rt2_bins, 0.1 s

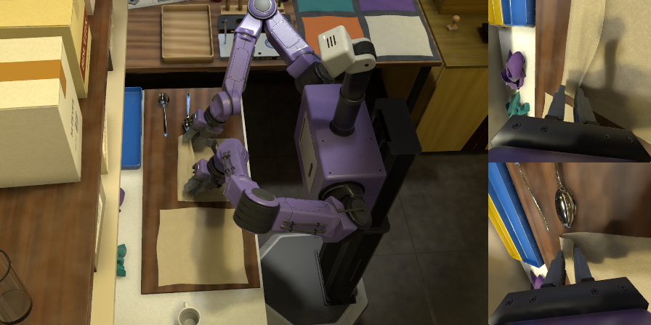R 462 -199 35, 57 -1 -82, -82 4 -57, 20. L 465 -8 34, 58 -1 -82, -82 3 -58, 20. Base. Camera 494 979 1540, -11 -58 -81, -99 10 6

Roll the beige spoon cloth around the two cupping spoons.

0 126 128 130 129 135 128 201 127 128 129 129 133 126 201 128 128 128
